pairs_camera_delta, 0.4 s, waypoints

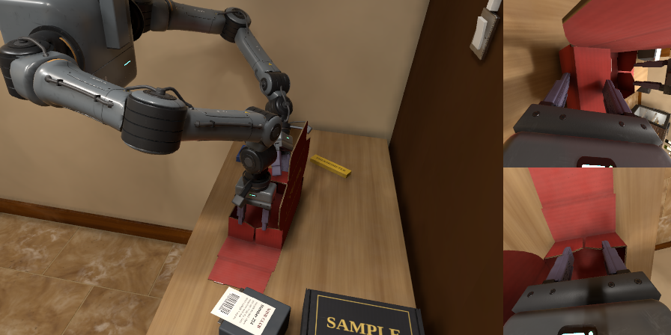R 5 142 1054, -5 81 58, -95 -21 21, 54. L 93 17 1233, 3 99 -15, -45 -12 -88, 63. Base. Camera 797, 4 -82 -57

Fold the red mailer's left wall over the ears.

R: position x=-3 y=+10 z=+6 rotation rx=-0.5 ry=+0.5 rz=-0.6 grip=-1 | L: position x=-4 y=+15 z=-13 rotation rx=+10.0 ry=-1.0 rz=-6.0 grip=-1 | base forward=+0 left=+0 turn_left=+0.0
